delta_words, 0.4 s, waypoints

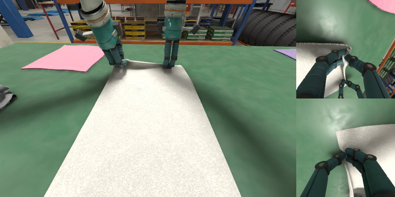R 73 197 406, -3 100 -4, 2 -4 -100, 0, tips 0 -7 146, 12 8 147, -12 7 147. L -95 178 390, 15 89 43, 0 -43 90, 0, tips 0 5 145, 12 -7 148, -12 -9 143. Base. Head 0 43. Camera 1037, 0 68 73, 100 0 0

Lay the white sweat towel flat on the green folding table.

R right 1 up 3 away 1 tipaway 2t500527485i500482492m500482490 L up 2 tipaway 0t500479487i500521489m500510496 B500500500
